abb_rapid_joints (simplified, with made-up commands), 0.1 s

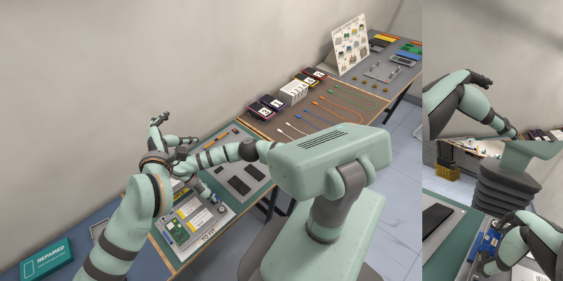R joints 76 15 -71 51 161 -146 -41, 429 -65 45, -13 -39 -91, -95 31 0, 29, tips 13 12 91, 14 69 92, 5 37 53. L joints 91 75 -31 127 -116 58 -86, 392 47 563, 7 -93 -37, -97 2 -24, 81, tips 13 10 103, 18 -89 104, 3 -89 105. Torso joints 263. Base. Camera 58 286 942, 48 -49 -73, -76 -64 -7
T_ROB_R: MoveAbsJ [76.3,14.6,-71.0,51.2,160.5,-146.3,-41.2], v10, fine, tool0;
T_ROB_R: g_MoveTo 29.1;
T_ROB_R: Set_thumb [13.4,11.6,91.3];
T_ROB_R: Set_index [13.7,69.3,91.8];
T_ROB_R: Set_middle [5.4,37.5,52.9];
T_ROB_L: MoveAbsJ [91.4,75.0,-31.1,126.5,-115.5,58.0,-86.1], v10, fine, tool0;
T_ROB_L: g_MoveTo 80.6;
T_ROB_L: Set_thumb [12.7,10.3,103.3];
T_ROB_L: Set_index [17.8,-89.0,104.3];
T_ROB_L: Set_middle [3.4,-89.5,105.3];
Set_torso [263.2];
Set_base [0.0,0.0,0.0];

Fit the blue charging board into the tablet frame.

T_ROB_R: MoveAbsJ [77.6,12.8,-74.6,50.3,159.9,-145.3,-46.5], v150, fine, tool0;
T_ROB_R: g_MoveTo 13.7;
T_ROB_R: Set_thumb [13.2,18.8,89.3];
T_ROB_R: Set_index [13.9,59.6,89.8];
T_ROB_R: Set_middle [5.5,37.5,52.8];
T_ROB_L: MoveAbsJ [91.3,74.9,-31.1,126.6,-115.6,57.9,-86.0], v10, fine, tool0;
Set_base [-0.1,0.0,0.0];
